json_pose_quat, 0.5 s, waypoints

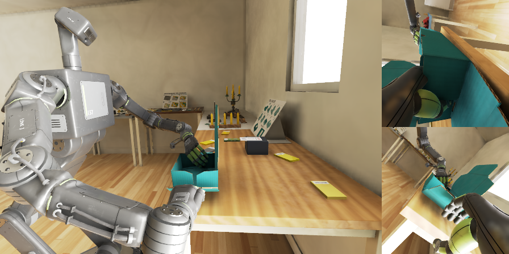R 494 -295 43, 9 57 -82, -3 82 57, 45, tips 15 17 124, 21 77 125, 4 77 125, -12 77 122, -28 79 109. L 509 103 24, 64 -22 -74, 16 98 -15, 0, tips 14 -46 123, 22 -58 126, 3 -55 126, -13 -53 122, -29 -54 110. Base. Camera 571 -756 360, -12 98 -18, 99 11 -4
{"right": {"position": [0.494, -0.295, 0.043], "rotation": [0.047, 0.001, 0.953, 0.299], "gripper": 0.045, "thumb": [0.015, 0.017, 0.124], "index": [0.021, 0.077, 0.125], "middle": [0.004, 0.077, 0.125], "ring": [-0.012, 0.077, 0.122], "little": [-0.028, 0.079, 0.109]}, "left": {"position": [0.509, 0.103, 0.024], "rotation": [0.350, 0.049, 0.930, -0.099], "gripper": 0.000, "thumb": [0.014, -0.046, 0.123], "index": [0.022, -0.058, 0.126], "middle": [0.003, -0.055, 0.126], "ring": [-0.013, -0.053, 0.122], "little": [-0.029, -0.054, 0.110]}, "base": [0.000, 0.000, 0.000]}

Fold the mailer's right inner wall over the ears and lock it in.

{"right": {"position": [0.492, -0.236, 0.093], "rotation": [-0.005, 0.000, 0.957, 0.290], "gripper": 0.055, "thumb": [0.015, 0.011, 0.124], "index": [0.021, 0.082, 0.125], "middle": [0.004, 0.084, 0.125], "ring": [-0.012, 0.082, 0.122], "little": [-0.027, 0.085, 0.109]}, "left": {"position": [0.510, 0.105, 0.015], "rotation": [0.346, 0.052, 0.932, -0.094], "thumb": [0.015, -0.079, 0.102], "index": [0.019, -0.031, 0.112], "middle": [0.005, -0.037, 0.115], "ring": [-0.012, -0.047, 0.119], "little": [-0.028, -0.052, 0.109]}, "base": [0.001, 0.000, 0.000]}
